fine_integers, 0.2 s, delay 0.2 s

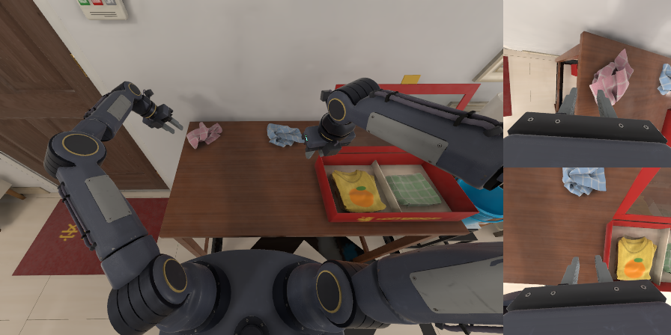R 405 -188 222, 25 0 -97, 16 -99 5, 30. L 665 333 76, 21 -41 -89, 1 -91 42, 38. Base. Head 0 54. Camera 46 1 651, 58 0 -81, 0 -100 0
40513,-18759,22159,30803,2615,3979,2974,66520,33334,7550,26922,817,2803,3775,0,0,0,11,9479

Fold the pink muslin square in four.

40522,-18763,22155,30802,2613,3974,2974,66216,34115,5268,24031,1298,2949,3775,6,28,1,25,9485
